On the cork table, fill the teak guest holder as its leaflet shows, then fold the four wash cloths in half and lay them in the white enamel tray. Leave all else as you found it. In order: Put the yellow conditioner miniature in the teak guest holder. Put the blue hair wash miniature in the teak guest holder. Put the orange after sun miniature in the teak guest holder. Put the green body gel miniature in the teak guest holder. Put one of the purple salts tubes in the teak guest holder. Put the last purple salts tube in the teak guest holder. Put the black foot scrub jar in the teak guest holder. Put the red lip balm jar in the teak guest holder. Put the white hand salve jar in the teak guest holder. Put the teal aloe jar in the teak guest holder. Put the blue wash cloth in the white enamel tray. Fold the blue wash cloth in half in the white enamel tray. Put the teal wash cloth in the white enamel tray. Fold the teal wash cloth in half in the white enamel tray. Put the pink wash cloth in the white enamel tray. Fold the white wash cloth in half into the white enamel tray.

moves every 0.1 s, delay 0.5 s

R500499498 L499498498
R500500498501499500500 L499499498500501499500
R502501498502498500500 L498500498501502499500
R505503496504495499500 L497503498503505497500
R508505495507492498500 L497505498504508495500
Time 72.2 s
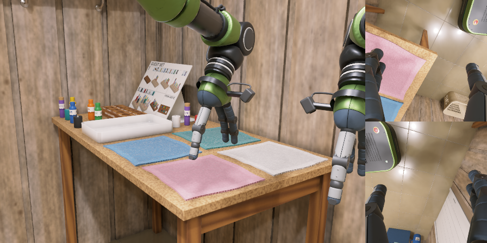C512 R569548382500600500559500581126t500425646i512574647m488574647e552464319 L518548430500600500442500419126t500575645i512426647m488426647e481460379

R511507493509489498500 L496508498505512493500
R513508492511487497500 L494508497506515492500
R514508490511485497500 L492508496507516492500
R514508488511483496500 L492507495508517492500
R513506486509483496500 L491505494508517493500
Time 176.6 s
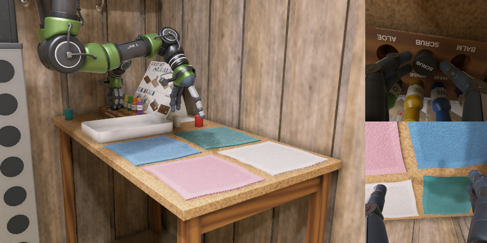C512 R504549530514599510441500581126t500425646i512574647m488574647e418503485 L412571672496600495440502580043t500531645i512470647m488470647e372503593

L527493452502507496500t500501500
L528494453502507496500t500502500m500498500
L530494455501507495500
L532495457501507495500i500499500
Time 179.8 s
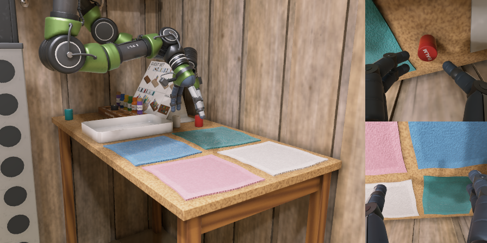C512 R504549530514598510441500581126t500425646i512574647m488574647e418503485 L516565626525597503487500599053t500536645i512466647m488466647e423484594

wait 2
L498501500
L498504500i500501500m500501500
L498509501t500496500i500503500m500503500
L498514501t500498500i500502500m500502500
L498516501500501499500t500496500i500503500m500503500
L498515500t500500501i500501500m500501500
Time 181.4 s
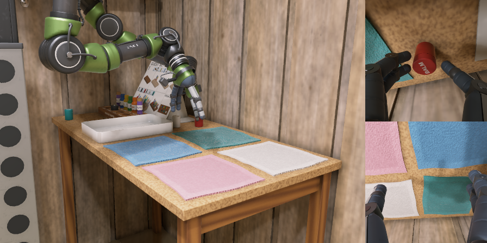C512 R504549530514598510441500581126t500425646i512574647m488574647e418503485 L515574627526597503488500599048t500533646i512468647m488468646e427481595

Lt500495500i500505500m500505500
Lt500495500i500505500m500505500
Lt500495500i500505500m500505500
Lt500495500i500505500m500505500
Lt500499500i500505500m500501500
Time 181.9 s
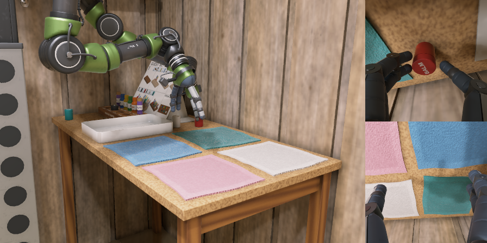C512 R504549530514598510441500581126t500425646i512574647m488574647e418503485 L515574627526596503488500599042t500530645i512471647m488471647e427480595

Lt500495499i500503499m500504499
Lt500490497i500506498m500507498
Lt500486495i500509497m500510497
Lm500510497
Lt500487496i500511497m500512497
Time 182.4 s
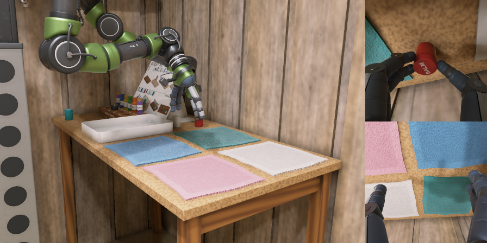C512 R504549530514598510441500581126t500425646i512574647m488574647e418503485 L515574627526596503488500599031t500525646i512477647m488476647e427480595

hold
hold
L498494499
L498488499
L497477498
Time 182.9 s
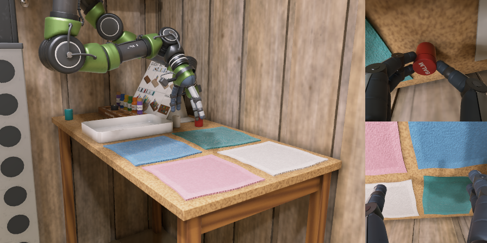C512 R504549530514598510441500581126t500425646i512574647m488574647e418503485 L515574627526597503488500599029t500523645i512477647m488476647e427480595

L494467496
L485460491
L476460485
L465470479500499500500
L458481474
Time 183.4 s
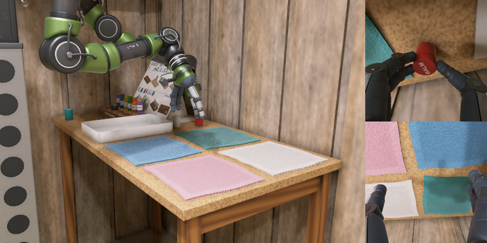C512 R504549530514599510441500581126t500425646i512574647m488574647e418503485 L515572627526597503488500599029t500523645i512477647m488476647e425482594

L452491473500498500500
L450496475
L448498481
L446498489500498501500
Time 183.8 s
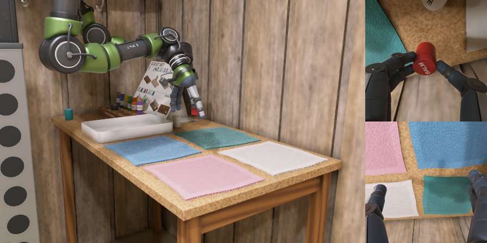C512 R504549530514599510441500581126t500425646i512574647m488574647e418503485 L510558623526596503488500599029t500523645i512477647m488476647e415490592

L446498499500496500500
L446499508499493500500
L447500517499492500500
L449500522499493500500
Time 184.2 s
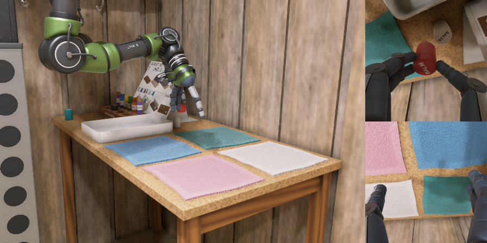C512 R504549530514598510441500581126t500425646i512574647m488574647e418503485 L494555613527596504486500599029t500523645i512477647m488476647e397498587

L450499525500493500500
L450499526500493500500
L451499527500493500500
L452500527500494500500
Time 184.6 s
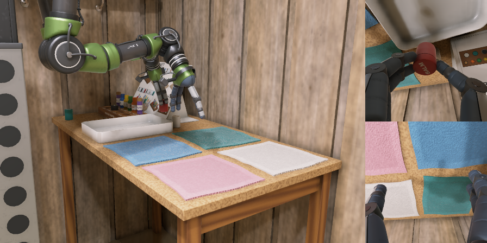C512 R504549530514598510441500581126t500425646i512574647m488574647e418503485 L474554613526596505480500598029t500523645i512477647m488476647e379503585

L453500529500494500500
L454500531500493500500
L456499534500493500500
L459499537500493500500
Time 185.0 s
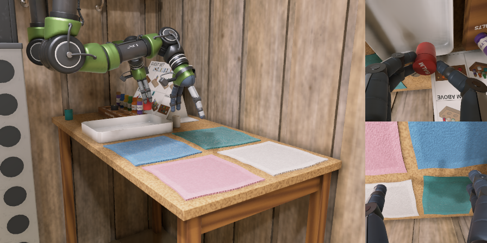C512 R504549530514598510441500581126t500425646i512574647m488574647e418503485 L456554622526596507472501596029t500523645i512477647m488476647e364504584

L462499540501493500500
L464499542501492500500
L467499544501492500500
L468499545500492500500
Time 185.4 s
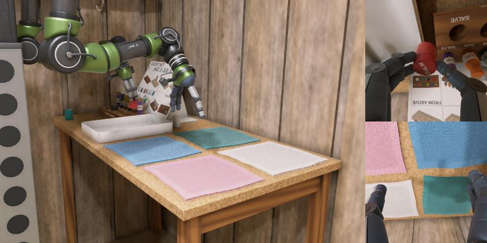C512 R504549530514598510441500581126t500425646i512574647m488574647e418503485 L439554632526596508464502593029t500523645i512477647m488476647e352503579

L470500546500493500500
L470499546500493500500
L470499546500493500500
L470499546501492500500
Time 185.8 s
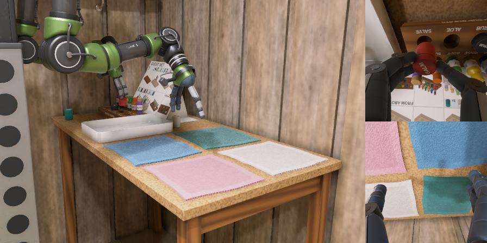C512 R504549530514598510441500581126t500425646i512574647m488574647e418503485 L425554646525596510456502590029t500523645i512477647m488476647e350502573

L470503546501492500500
L473508544500493500500
L480515536500495500500
L487520525
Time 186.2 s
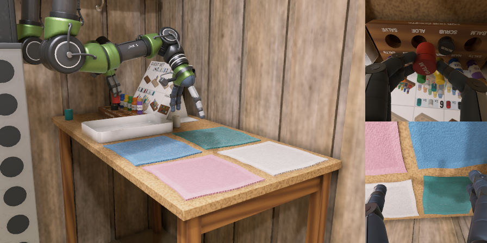C512 R504549530514598510441500581126t500425646i512574647m488574647e418503485 L414554663525596511448503585029t500523645i512477647m488476647e356503573

L493518514
L497513507
L499507502
hold
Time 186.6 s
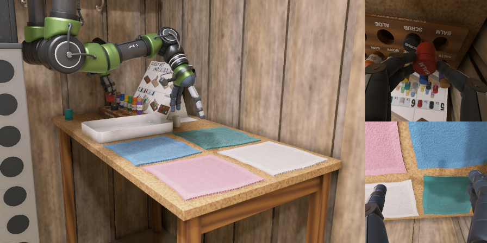C512 R504549530514598510441500581126t500425646i512574647m488574647e418503485 L404556679524596513441504580029t500523645i512477647m488476647e363504579

hold
hold
hold
hold
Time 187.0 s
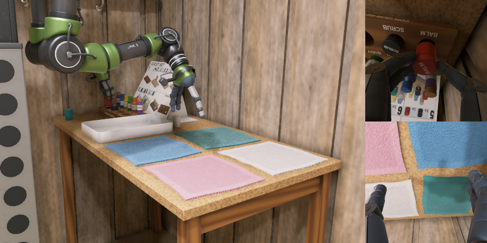C512 R504549530514598510441500581126t500425646i512574647m488574647e418503485 L401562685524596514440504580029t500523645i512477647m488476647e365504583

hold
L500498499
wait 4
L499500500
L499501500
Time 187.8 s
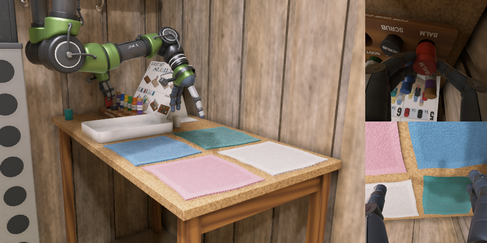C512 R504549530514598510441500581126t500425646i512574647m488574647e418503485 L402563685524596514440503580029t500523645i512477647m488476647e365504584

L499503500
L499503500
L499504500
L499505500
L499506500
L500506499t500489497i500511496m500512496
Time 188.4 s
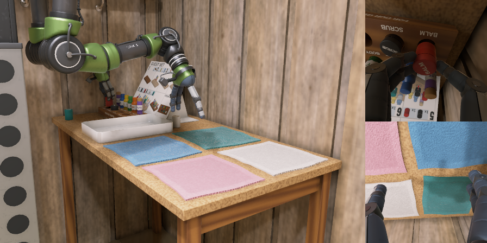C512 R504549530514598510441500581126t500425646i512574647m488574647e418503485 L402563685524596514440504580029t500523645i512477647m488476647e365504584

L500505499
L500506499
L499506499
L499506499
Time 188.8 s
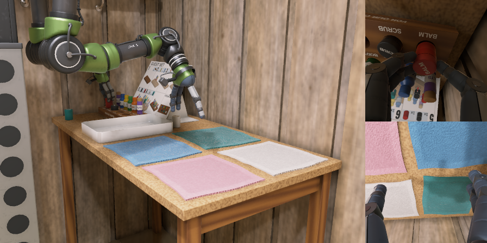C512 R504549530514598510441500581126t500425646i512574647m488574647e418503485 L401565685524596514440504580029t500523645i512477647m488476647e365504584

L499505500
L499505500
L499505499
L499504499
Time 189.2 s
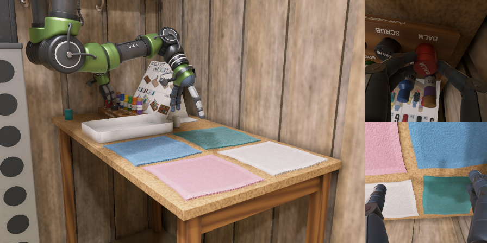C512 R504549530514598510441500581126t500425646i512574647m488574647e418503485 L402567685524596514440504580029t500524645i512478646m488477646e365504584

L499503499
L500502500
L500502500
hold
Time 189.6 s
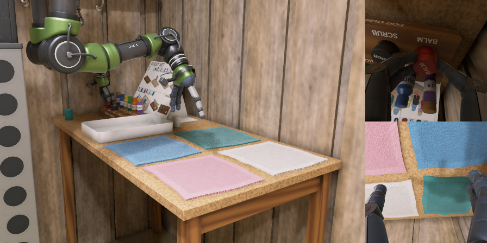C512 R504549530514598510441500581126t500425646i512574647m488574647e418503485 L402570685524596514440504580029t500524645i512478646m488477646e366504585

L499501499
L499501499
L499502499
hold
